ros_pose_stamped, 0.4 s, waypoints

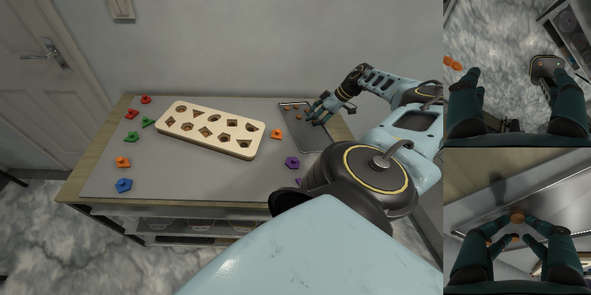R 257 -722 39, 34 16 -93, -42 91 0, 21, tips 18 -18 132, 19 19 131, -19 17 131, -19 -17 131. L 381 421 247, 0 0 -100, 0 -100 0, 112, tips 19 66 131, 19 -66 131, -19 -66 131, -19 66 131. Base. Head -43 51. Camera 107 -52 545, 46 -43 -78, -68 -73 0
right_pose: {position: {x: 0.2574, y: -0.7218, z: 0.0388}, orientation: {x: -0.212, y: 0.958, z: 0.041, w: 0.188}}
right_gripper: {position: 0.0214}
right_thumb: {thumb_x: 0.0183, thumb_y: -0.0183, thumb_z: 0.1316}
right_index: {index_x: 0.0186, index_y: 0.0193, index_z: 0.1313}
right_middle: {middle_x: -0.0186, middle_y: 0.0170, middle_z: 0.1313}
right_ring: {ring_x: -0.0186, ring_y: -0.0170, ring_z: 0.1315}
left_pose: {position: {x: 0.3814, y: 0.4212, z: 0.2466}, orientation: {x: 1.000, y: 0.000, z: -0.001, w: 0.000}}
left_gripper: {position: 0.1117}
left_thumb: {thumb_x: 0.0186, thumb_y: 0.0661, thumb_z: 0.1310}
left_index: {index_x: 0.0186, index_y: -0.0660, index_z: 0.1311}
left_middle: {middle_x: -0.0186, middle_y: -0.0660, middle_z: 0.1311}
left_ring: {ring_x: -0.0186, ring_y: 0.0661, ring_z: 0.1310}
base: {forward: 0.0000, left: 0.0000, turn_left: 0.000}
head: {pan: -0.753, tilt: 0.892}

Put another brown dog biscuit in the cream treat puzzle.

right_pose: {position: {x: 0.2596, y: -0.7204, z: 0.0488}, orientation: {x: -0.212, y: 0.958, z: 0.041, w: 0.188}}
right_gripper: {position: 0.0046}
right_thumb: {thumb_x: 0.0183, thumb_y: -0.0116, thumb_z: 0.1292}
right_index: {index_x: 0.0186, index_y: 0.0109, index_z: 0.1292}
right_middle: {middle_x: -0.0186, middle_y: 0.0095, middle_z: 0.1286}
right_ring: {ring_x: -0.0186, ring_y: -0.0092, ring_z: 0.1288}
left_pose: {position: {x: 0.3815, y: 0.4208, z: 0.2467}, orientation: {x: 1.000, y: 0.000, z: 0.000, w: 0.000}}
base: {forward: 0.0001, left: 0.0002, turn_left: 0.000}
